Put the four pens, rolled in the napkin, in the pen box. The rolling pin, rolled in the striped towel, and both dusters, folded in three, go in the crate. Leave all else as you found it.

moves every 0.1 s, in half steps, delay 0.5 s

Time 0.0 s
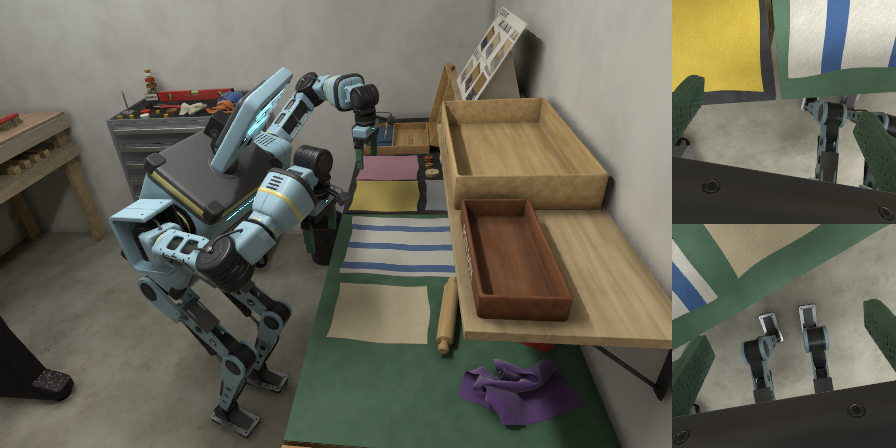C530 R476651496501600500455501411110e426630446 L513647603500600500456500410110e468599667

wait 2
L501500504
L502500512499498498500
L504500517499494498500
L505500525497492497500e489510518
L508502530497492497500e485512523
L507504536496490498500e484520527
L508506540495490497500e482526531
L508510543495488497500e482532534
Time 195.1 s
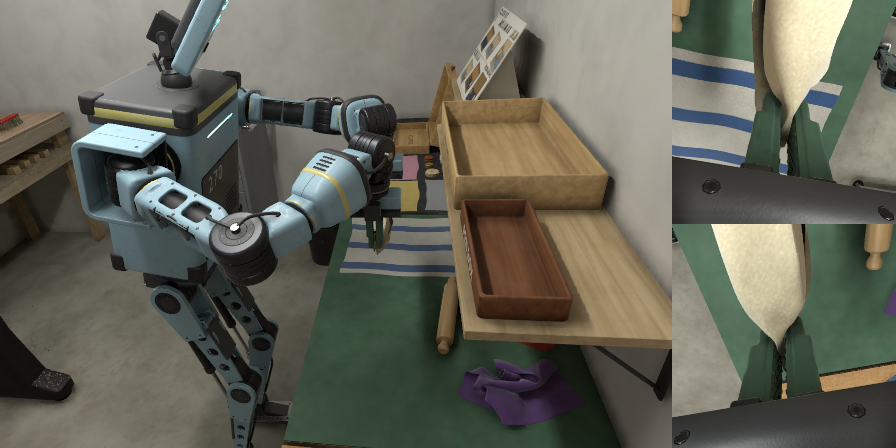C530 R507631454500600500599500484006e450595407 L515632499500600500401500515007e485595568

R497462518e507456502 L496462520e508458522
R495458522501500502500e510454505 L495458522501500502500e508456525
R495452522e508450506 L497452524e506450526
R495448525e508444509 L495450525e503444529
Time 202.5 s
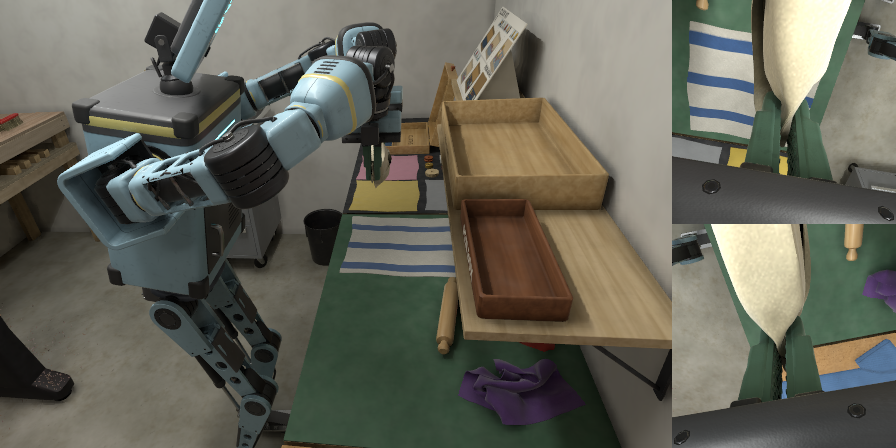C530 R508592458500600500599500484006e458557402 L515593503500600500401500516007e488557572

B502496500
B502496500
B502495500
B502495500
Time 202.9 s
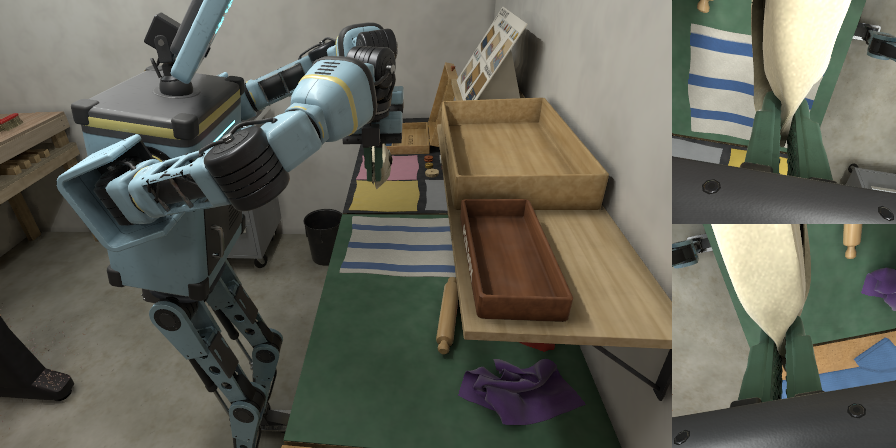C530 R508592457500600500599500484006e459557400 L516593501500600500401500516007e489557570

B502495500
B502495500
B502495500
B502495500
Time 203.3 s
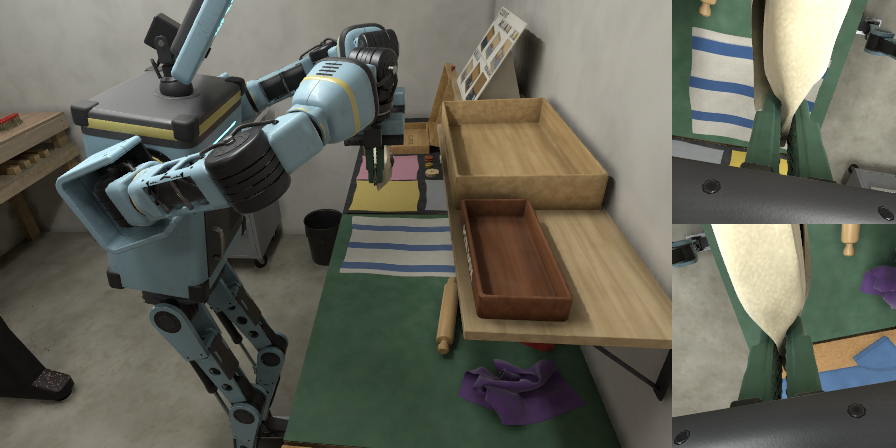C530 R509592455500600500599500484006e460557398 L516593500500600500401500516007e489557569

B503495500
B503495500
B502495500
B502495500
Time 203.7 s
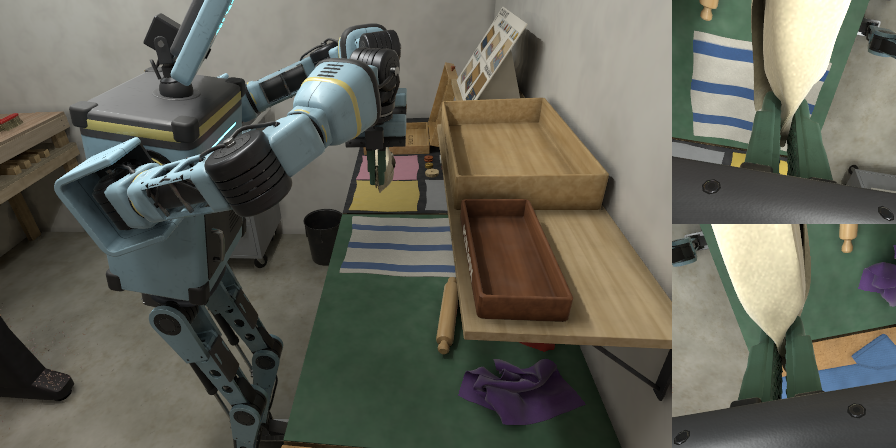C530 R509592452500600500599500484006e460557396 L517593497500600500401500516007e490557566

B502496500
B502496500
B502496500
B502496500
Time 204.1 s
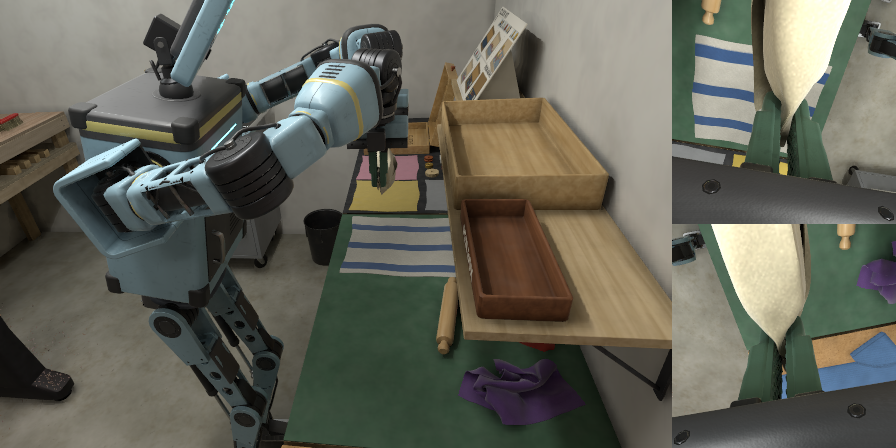C530 R510592450500600500599500484006e461557394 L518593495500600500401500516007e491557564

B502496500
B502496500
B501496500
B501497500
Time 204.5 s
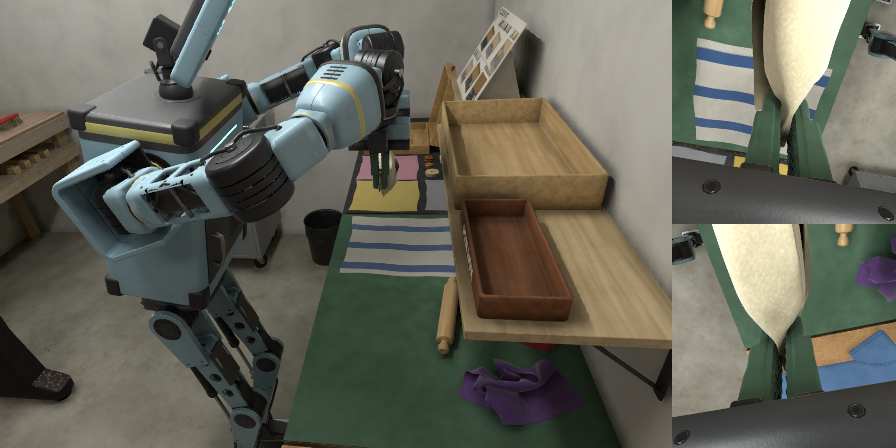C530 R511592448500600500599500484006e462557392 L518593493500600500401500516007e491557562

B501498500
B501498500
B501498500
hold
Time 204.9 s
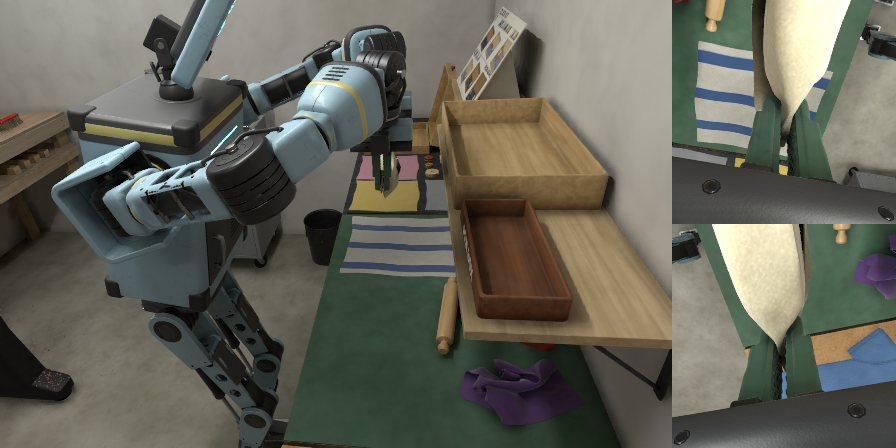C530 R511592446500600500599500484006e462557390 L519593491500600500401500516007e492557560

B501499500
hold
hold
B500499500
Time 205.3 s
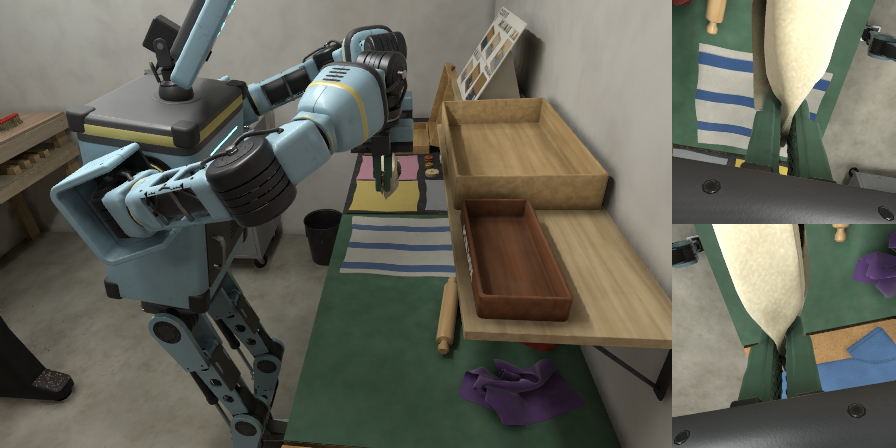C530 R512592445500600500599500484006e462557389 L519593490500600500401500516007e492557559

hold
hold
B501499500
hold
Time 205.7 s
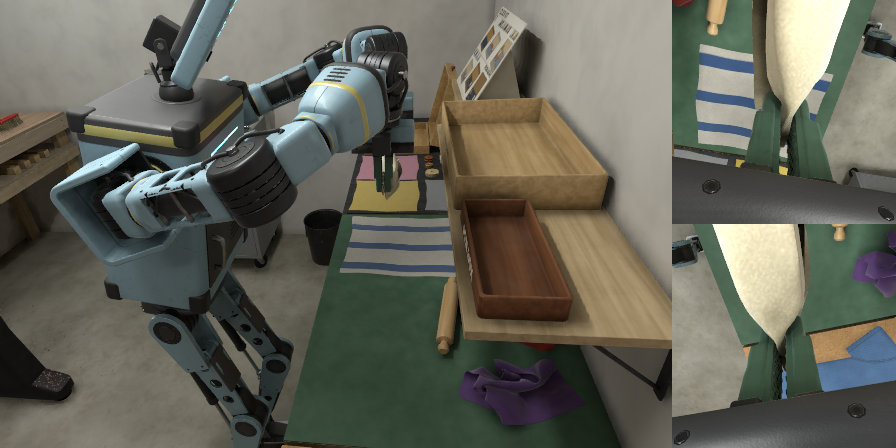C530 R512592445500600500599500484006e463557389 L519593490500600500401500516007e492557559

B501498500
B501497500
hold
B501497500
